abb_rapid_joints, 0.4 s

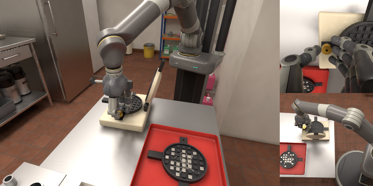R joints -8 47 -17 73 -9 76 126, 716 -26 87, -4 -2 -100, -92 -39 5, 26, tips 0 -25 176, 30 19 177, 0 24 179, -30 18 178. Torso joints 673. Base. Camera 1097 368 497, -69 -51 -51, -60 80 0
MoveAbsJ [-8.4,47.1,-17.2,73.1,-8.5,75.8,126.1], vmax, fine, tool0;
g_MoveTo 26.4;
Set_thumb [0.0,-25.2,175.9];
Set_index [30.3,19.1,177.3];
Set_middle [0.0,24.5,179.5];
Set_ring [-30.3,17.7,177.5];
Set_torso [673.5];
Set_base [0.0,0.0,0.0];

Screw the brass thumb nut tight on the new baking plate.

MoveAbsJ [-8.4,47.1,-17.1,73.1,-8.6,75.7,125.9], vmax, fine, tool0;
g_MoveTo 34.6;
Set_thumb [0.0,-29.7,175.9];
Set_index [30.3,25.8,177.3];
Set_middle [0.0,28.1,178.4];
Set_ring [-30.3,26.3,177.5];
Set_base [0.1,0.0,0.0];
